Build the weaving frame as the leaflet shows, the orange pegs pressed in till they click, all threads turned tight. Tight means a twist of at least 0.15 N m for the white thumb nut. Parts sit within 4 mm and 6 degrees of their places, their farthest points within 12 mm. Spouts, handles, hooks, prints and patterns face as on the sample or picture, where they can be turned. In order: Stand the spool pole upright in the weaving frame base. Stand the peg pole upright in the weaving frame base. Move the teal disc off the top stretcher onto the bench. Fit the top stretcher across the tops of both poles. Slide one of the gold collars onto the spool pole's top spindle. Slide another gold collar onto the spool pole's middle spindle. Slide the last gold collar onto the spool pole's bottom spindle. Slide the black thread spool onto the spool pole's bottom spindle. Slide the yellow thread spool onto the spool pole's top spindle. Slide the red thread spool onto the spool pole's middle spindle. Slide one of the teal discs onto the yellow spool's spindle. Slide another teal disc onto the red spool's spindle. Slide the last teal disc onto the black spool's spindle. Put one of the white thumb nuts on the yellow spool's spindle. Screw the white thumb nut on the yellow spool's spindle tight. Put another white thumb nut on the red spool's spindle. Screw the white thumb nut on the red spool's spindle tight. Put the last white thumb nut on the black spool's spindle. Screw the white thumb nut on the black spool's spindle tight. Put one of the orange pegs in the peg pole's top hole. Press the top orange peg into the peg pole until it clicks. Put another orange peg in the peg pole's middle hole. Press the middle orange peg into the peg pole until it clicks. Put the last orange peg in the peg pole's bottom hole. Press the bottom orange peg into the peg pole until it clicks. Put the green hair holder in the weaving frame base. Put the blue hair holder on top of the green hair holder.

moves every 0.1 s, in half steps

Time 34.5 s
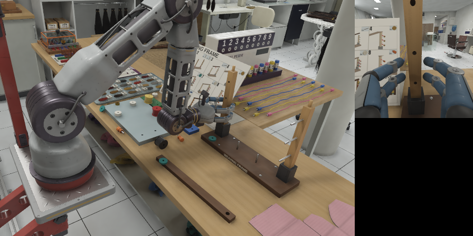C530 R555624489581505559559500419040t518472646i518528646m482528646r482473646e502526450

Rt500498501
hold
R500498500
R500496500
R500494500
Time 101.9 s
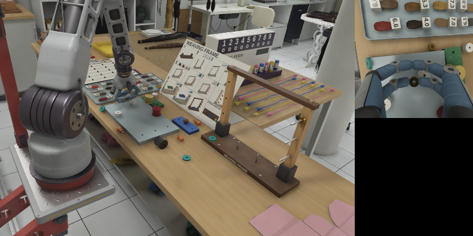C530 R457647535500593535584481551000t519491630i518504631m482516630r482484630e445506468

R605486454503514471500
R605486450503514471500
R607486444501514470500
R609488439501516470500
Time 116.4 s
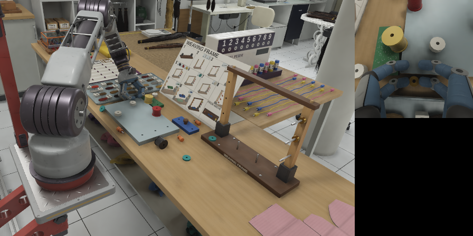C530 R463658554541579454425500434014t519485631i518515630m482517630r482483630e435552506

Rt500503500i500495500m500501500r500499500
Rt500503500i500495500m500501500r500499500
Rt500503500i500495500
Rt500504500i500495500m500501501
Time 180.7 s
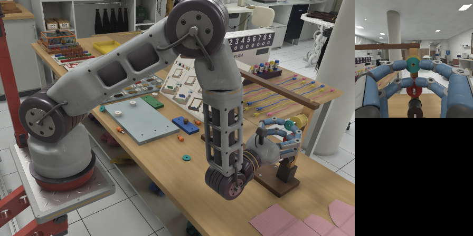C530 R587601419576471558561501420021t519480631i518518632m482510629r482491629e513528388

R511500509
R512500507
R513500510
R514500512
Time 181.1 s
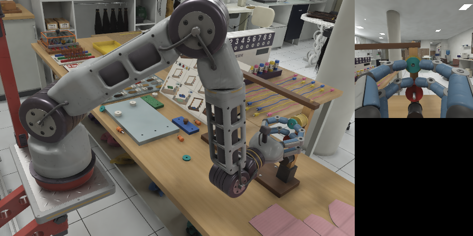C530 R589600421576471558561501420021t519480631i518518632m482510629r482491629e514528390

R513500510
R510500506
R505500504500498500500
hold
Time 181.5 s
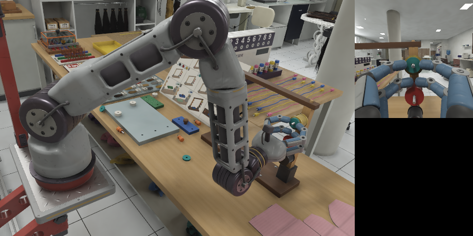C530 R591601422576471558561501421021t519480631i518518632m482510629r482491629e514529391

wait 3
Rt500502499i500497499
Rt500499500i500499500
Ri500501500
Rm500501500r500499500
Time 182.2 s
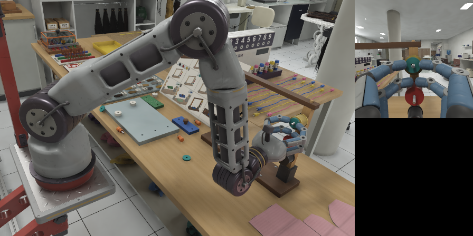C530 R591601422576471558561501421021t519480631i518517632m482510629r482491629e514529391

Rt500498500i500502500m500503500r500497500
Rt500497500i500504500m500509501r500490501
Rt500495499i500507499m500512501r500487501
Rt500492500i500510499m500514501r500485501
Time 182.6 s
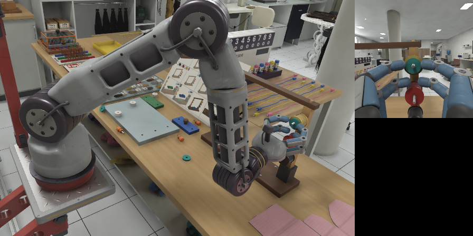C530 R591601422576471558561501421029t519477631i518521632m482517630r482483630e514529391

Rt500495500i500507499m500510501
Rt500499500i500503500
hold
Ri500499500
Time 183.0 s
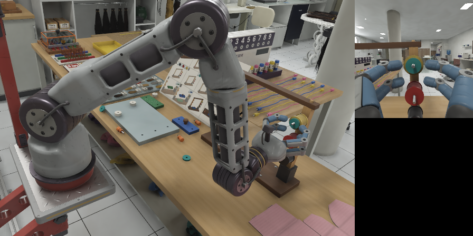C530 R591601422576471558561501421039t519473631i518528631m482526631r482473630e514529391

hold
hold
hold
R497500497
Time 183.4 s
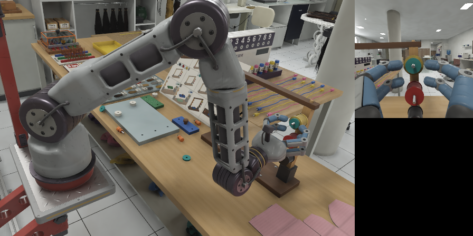C530 R591601422576471558561501421038t519473631i518527631m482527631r482473630e514529391

R490500494
R476500486499500502500
R462502482497500503500
R452508502490496509500
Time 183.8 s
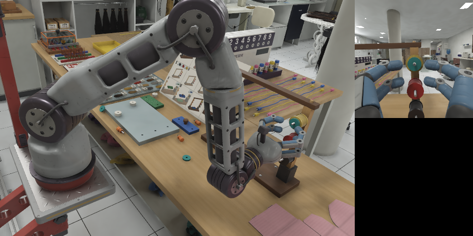C530 R586601420576472558561501421038t519473631i518527631m482527631r482473630e512527389

R444516531485490515500
R437522559479486520500
R433526579471484523500
R429528588467480523500
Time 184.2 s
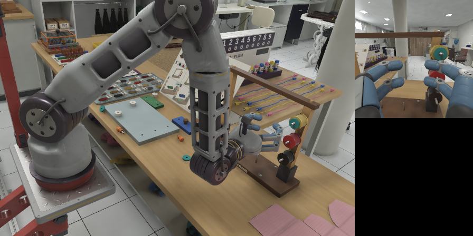C530 R573606431573492568568498427038t519473631i518527631m482527631r482473630e505518393

R426530586466478521500
R423530583465476518500
R420530580463474515500
R419530577463472511500
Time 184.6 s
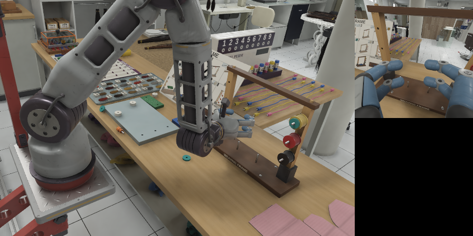C530 R556613450560520578580490441038t519473631i518527631m482527631r482473630e496508402

R417530576462470508500
R414528573461466506500
R411528569460464503500
R409530569460462499500
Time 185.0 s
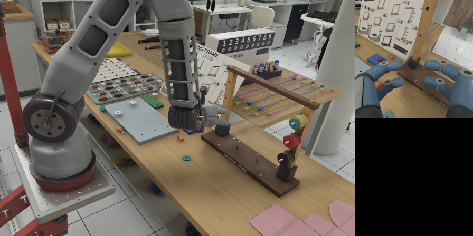C530 R536620465539545580592480466038t519473631i518527631m482527631r482473630e485501412

R409530569458460496500
R409528564457458493500
R408526562459454490500
R409526558460452486500
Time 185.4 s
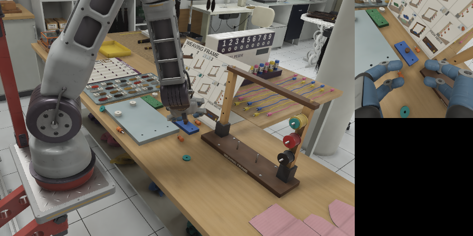C530 R515627479518567572595469505038t519473631i518527631m482527631r482473630e473496423

R412526557462452482500
R415522554465452481500
R418522553465450479500
R419520549467450476500
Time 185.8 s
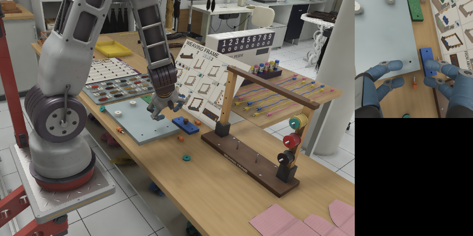C530 R497633490506583555580463547038t519473631i518527631m482527631r482473630e463494432

R421520550469450474500
R422518548472450473500
R423518546473450472500
R425516547475450470500
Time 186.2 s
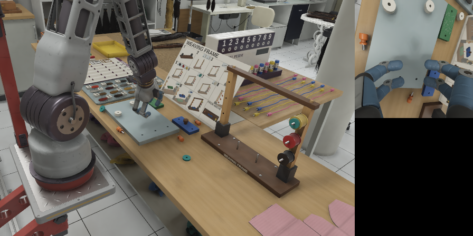C530 R480637499507592538548463580038t519473631i518527631m482527631r482473630e453494441

R428516544478452469500
R440512536483460473500
R456508529489470478500
R462506525492474482500
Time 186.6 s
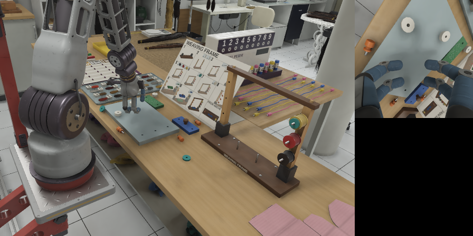C530 R467640507516594529514469594038t519473631i518527631m482527631r482473630e444495450

R460506525492474482500
R448508533491466475500
R429510547487456464500
R415510554487450458500
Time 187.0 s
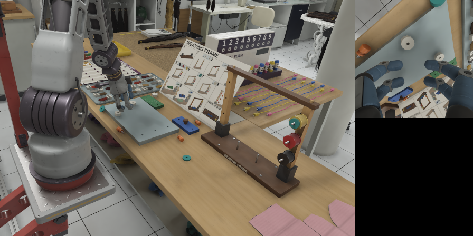C530 R457642514528592527483477596038t519473631i518527631m482527631r482473630e435498457

R411508554488450454500
R413506555493452454500
R425504547497460460500
R457502526500478478500
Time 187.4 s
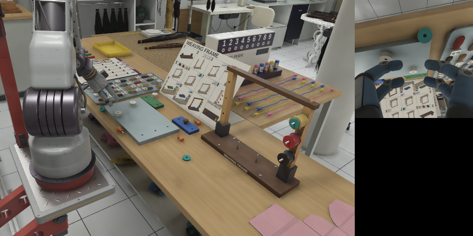C530 R439643525546582535446494584038t519473631i518527631m482527631r482473630e418505467

hold
hold
hold
hold
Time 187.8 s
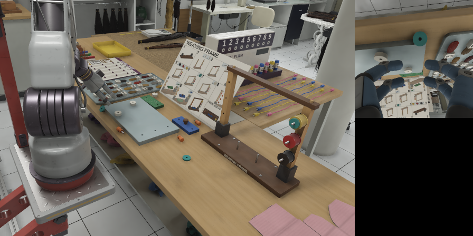C530 R438643526547580537444495583038t519473631i518527631m482527631r482473630e417505468

R500500500
hold
hold
hold
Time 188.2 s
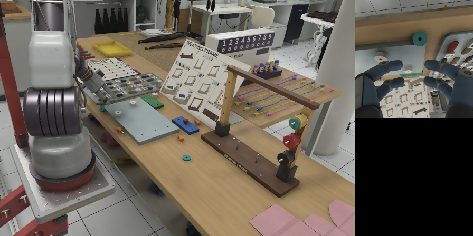C530 R438643526547580537444495583038t519473631i518527631m482527631r482473630e417505468

hold
hold
hold
hold
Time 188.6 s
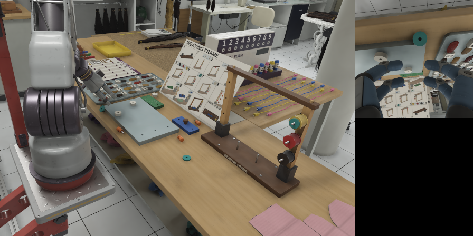C530 R438643526547580537444495583038t519473631i518527631m482527631r482473630e417505468

hold
R500500500500498500500
hold
hold
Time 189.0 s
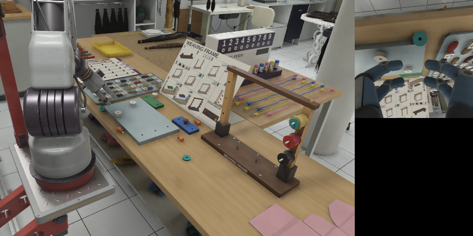C530 R438643526547580537443495582038t519473631i518527631m482527631r482473630e417505467

hold
hold
hold
hold
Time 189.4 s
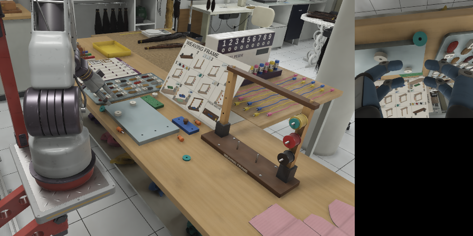C530 R438643526547580537443495582038t519473631i518527631m482527631r482473630e417505467

hold
hold
hold
hold
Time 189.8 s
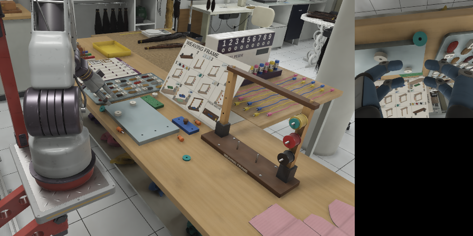C530 R438643526547580537443495582038t519473631i518527631m482527631r482473630e417505467

R495506502497500501500
R489514506492498503500
R481528509488496508500
R478536512485496509500
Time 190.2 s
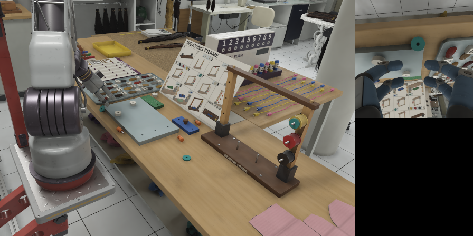C530 R435646527544583534442497581038t519473631i518527631m482527631r482473630e416507470

R484540508488496508500
R492540503494498504500
R497536501
R497528501
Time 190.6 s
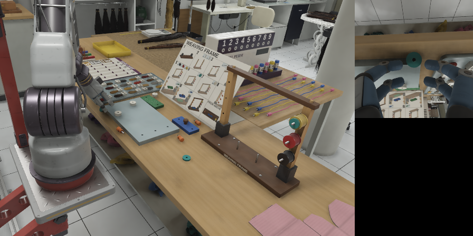C530 R433655528541587529441500581038t519473631i518527631m482527631r482473630e415512476

R500518500
R500510500
hold
hold
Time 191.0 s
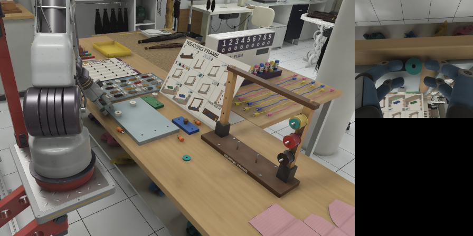C530 R433658528540587530441500581038t519473631i518527631m482527631r482473630e415514478

R500500500
hold
hold
Rt500503500i500497500m500497500r500503500
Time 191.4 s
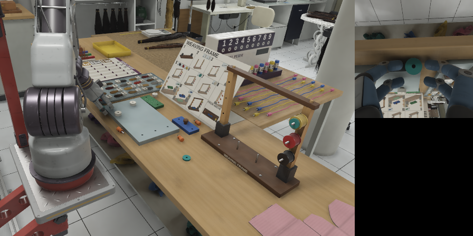C530 R433658528540587530441500581038t519473631i518527631m482527631r482473630e415514478

Rt500507500i500493500m500493500r500506500
Rt500510500i500490500m500490500r500510500
Rt500510500i500489500m500489500r500511500
Rt500502500i500499500m500495500r500505500
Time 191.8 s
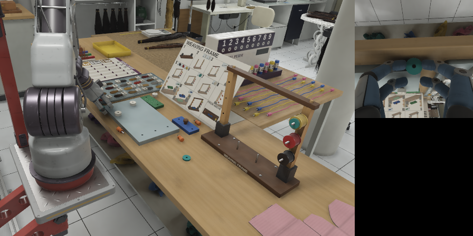C530 R433658528540587530441500581024t519481632i518521632m482518631r482482631e415514478

Rt500494499m500495500r500505500
Rt500498498i500495497m500499499r500501499
Rt500502497i500491496m500496497r500504497
Rt500505498i500491497m500495498r500505498
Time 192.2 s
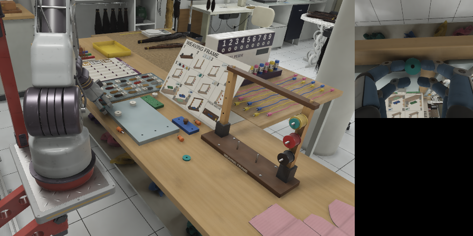C530 R433658528540587530441500581024t519478630i518518630m482513630r482486629e415514478

hold
Rt500505499
hold
hold
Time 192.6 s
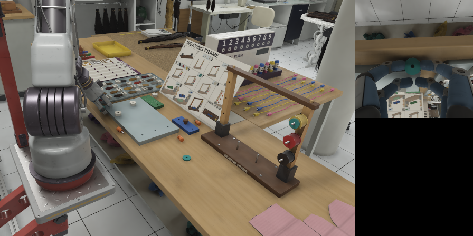C530 R433658528540587530441500581023t519479631i518518631m482509628r482490628e415514478

hold
hold
hold
hold
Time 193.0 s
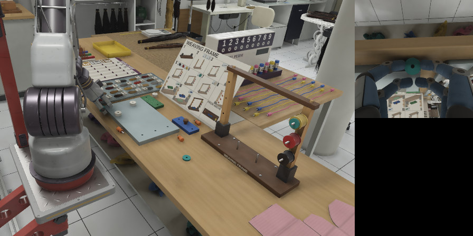C530 R433658528540587530441500581023t519479631i518518631m482509628r482490628e415514478

hold
hold
R500498500
R500496500
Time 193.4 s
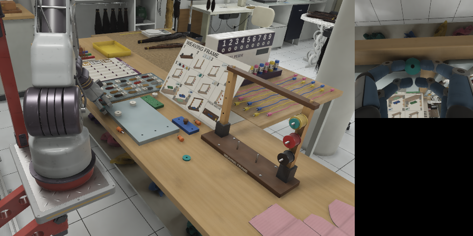C530 R433657528540587530441500581023t519479631i518518631m482509628r482490628e415514478

R500486500
R503476499
R509462493500504504500
R523454486501512513500
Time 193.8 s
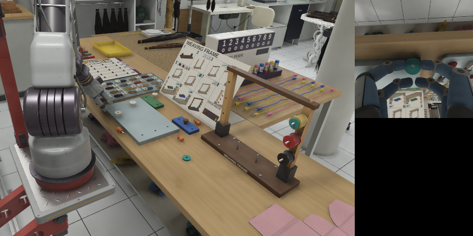C530 R434652528540587529442499581023t519479631i518518631m482509628r482490628e416510474

R545458475505524526500
R564470466508532533500
R576480458512540539500
R579484455513544542500
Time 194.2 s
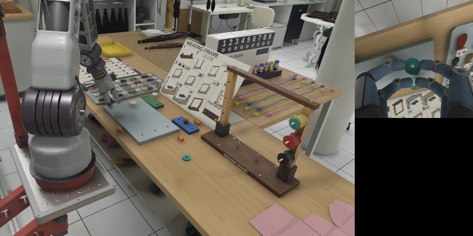C530 R445645521525593527464483592023t519479631i518518631m482509628r482490628e430501463

R579484455515546543500
R577484454516546541500
R579486455517548537500
R581486455520550536500
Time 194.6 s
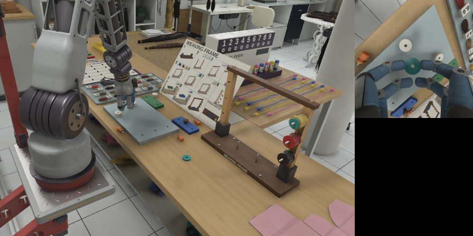C530 R461642511506594533505467594023t519479631i518518631m482509628r482490628e445497453

R583484456524550536500
R585484455525550534500
R585482455526552530500
R586482453526552530500
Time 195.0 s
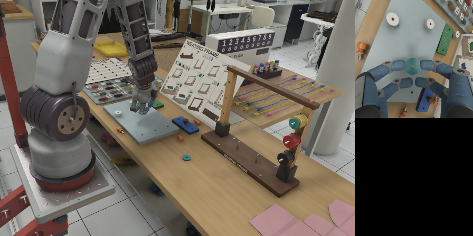C530 R479638503498587549549458576023t519479631i518518631m482509628r482490628e458496443

R589482452529550529500
R590484448532550528500
R594482445533552524500
R596484444534550523500
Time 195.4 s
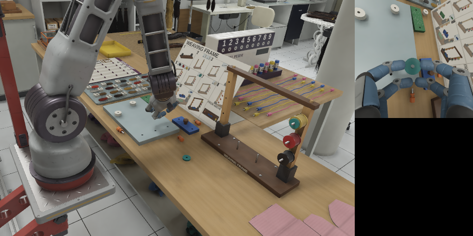C530 R499633493504573568581458541023t519479631i518518631m482509628r482490628e471497434

R598484441537550521500
R600484435539548520500
R600484431539546516500
R598484430539544511500
